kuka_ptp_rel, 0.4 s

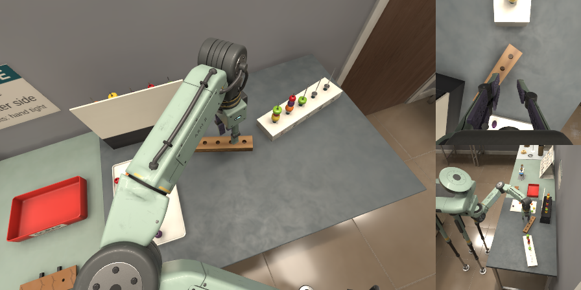R joints -61 109 77 105 -112 -96 29, 684 34 974, 0 -1 -100, -97 -23 0, 34. Torso joints 618. Base. Camera 382 125 1486, 48 -8 -88, -34 -94 -10

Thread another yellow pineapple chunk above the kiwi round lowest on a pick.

PTP_REL {A1 -11.13, A2 -3.19, A3 -0.58, A4 1.26, A5 2.70, A6 -1.14, A7 10.12}
